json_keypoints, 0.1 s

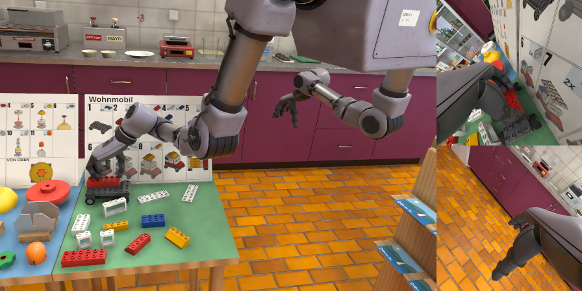R 495 -314 149, 0 0 -100, 100 0 0, 96, tips 15 -12 123, 26 105 124, 5 106 125, -16 106 122, -40 102 103. L 498 403 65, 0 0 -100, -37 -93 0, 47, tips 15 -13 125, 23 -75 125, 5 -76 123, -12 -41 60, -27 -39 54. Base. Camera -393 584 597, 76 -49 -43, -52 -85 7
{"right": {"points": [495.0, -314.3, 268.7, 437.4, -314.1, 148.5, 553.4, -314.1, 148.9], "thumb": [15.0, -12.0, 123.1], "index": [25.9, 105.4, 124.4], "middle": [5.0, 106.3, 125.3], "ring": [-16.1, 106.2, 121.7], "little": [-39.7, 102.0, 103.2]}, "left": {"points": [498.2, 403.4, 184.6, 485.7, 371.5, 64.8, 510.4, 434.0, 64.5], "thumb": [14.9, -13.3, 124.7], "index": [23.1, -75.3, 124.5], "middle": [5.0, -75.6, 123.1], "ring": [-11.5, -41.3, 60.4], "little": [-27.4, -38.7, 54.4]}, "base": [0.0, 0.0, 0.000]}

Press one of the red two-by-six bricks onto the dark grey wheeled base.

{"right": {"points": [490.6, -317.0, 268.1, 432.6, -317.0, 148.1, 548.6, -317.0, 148.1]}, "left": {"points": [484.9, 401.1, 154.3, 470.0, 370.4, 36.4, 489.0, 418.8, 32.9], "thumb": [15.1, -23.2, 123.9], "index": [23.1, -73.0, 125.5], "middle": [5.0, -75.3, 125.2], "ring": [-11.5, -41.3, 59.4], "little": [-27.2, -38.9, 55.1]}}
